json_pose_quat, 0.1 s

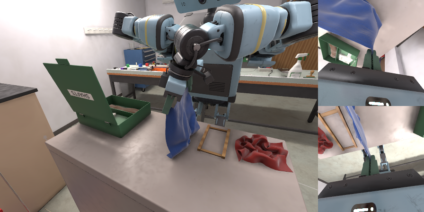R 356 -18 207, -22 0 -97, -1 -100 0, 2. L 575 -19 206, 0 -34 -94, 94 32 -12, 2. Base. Camera 943 169 420, -78 -45 -44, -48 88 -5
{"right": {"position": [0.356, -0.018, 0.207], "rotation": [0.001, -0.994, 0.005, 0.113], "gripper": 0.002}, "left": {"position": [0.575, -0.019, 0.206], "rotation": [0.100, 0.567, 0.805, -0.142], "gripper": 0.002}, "base": [0.000, 0.000, 0.000]}

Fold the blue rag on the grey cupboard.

{"right": {"position": [0.357, -0.029, 0.201], "gripper": 0.000}, "left": {"position": [0.575, -0.030, 0.199], "rotation": [0.100, 0.566, 0.806, -0.142]}}
